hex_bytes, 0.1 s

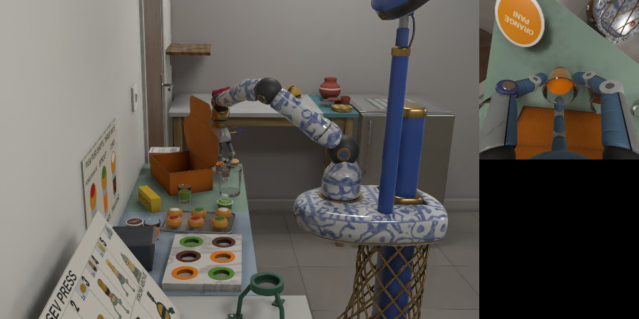R -71 696 2202, 0 100 0, 4 0 -100, 46, tips 0 -30 147, 28 17 147, -27 16 147. Base. Camera 747, 0 30 95, 100 -1 0

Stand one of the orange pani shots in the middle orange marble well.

8027FF7FB800800800C9380080080083A8158028117F4800800800800
